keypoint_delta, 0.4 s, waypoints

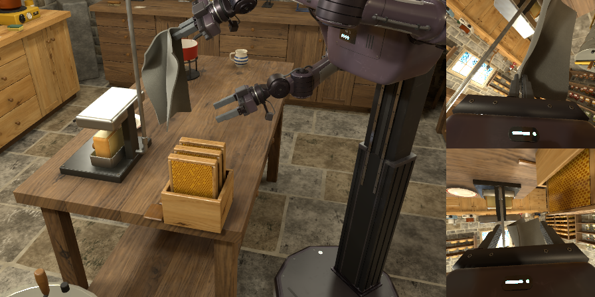R -15 598 1187, -91 40 -8, 10 2 -100, 83. L -131 334 1149, -88 48 5, 21 48 -85, 5. Camera 1681, 0 53 85, 100 0 0

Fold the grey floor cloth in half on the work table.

R443460493522519522495518533 L500500499499498505501502497
